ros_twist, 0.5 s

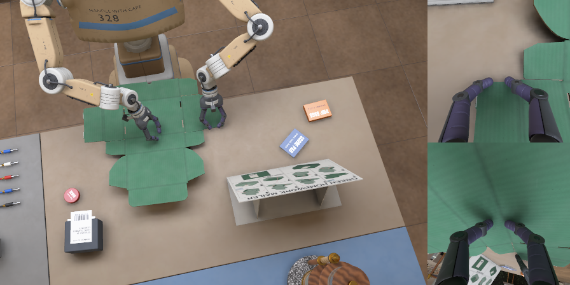R 446 19 22, 35 32 -88, -90 39 -21, 20, tips 0 -18 146, 0 18 147. L 451 255 16, 59 0 -81, -1 -100 0, 20, tips 0 19 146, 0 -18 146. Base. Camera 1040 119 1545, -32 7 -94, 20 98 1

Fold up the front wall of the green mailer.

right_twist: {linear: {x: 0.000, y: 0.000, z: 0.000}, angular: {x: 0.00, y: 0.00, z: 0.00}}
right_gripper: {position: 0.025}
right_thumb: {thumb_x: 0.000, thumb_y: 0.000, thumb_z: 0.000}
right_index: {index_x: 0.000, index_y: 0.000, index_z: 0.000}
left_twist: {linear: {x: -0.010, y: 0.001, z: 0.001}, angular: {x: 0.00, y: 0.00, z: 0.03}}
left_gripper: {position: 0.046}
left_thumb: {thumb_x: 0.000, thumb_y: 0.024, thumb_z: 0.000}
left_index: {index_x: 0.000, index_y: -0.034, index_z: 0.002}
cmd_vel: {linear: {x: 0.000, y: 0.000}, angular: {z: 0.000}}
